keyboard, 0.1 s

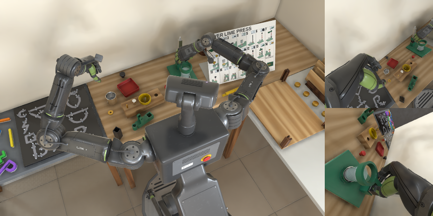R 83 1180 1115, -18 89 42, -92 0 -39, 17, tips 16 28 124, 21 60 126, 4 59 125, -13 54 121, -28 56 109. L -294 897 775, 25 97 5, 15 1 -99, 35, tips 16 -21 125, 21 -72 125, 5 -72 125, -13 -72 122, -27 -75 109. Base. Camera 1309, -2 83 56, 100 3 0

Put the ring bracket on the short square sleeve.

R> r1 z18 thumb 0 -4 0 index 0 5 0 middle 0 5 0 ring 0 6 0 little 0 6 0
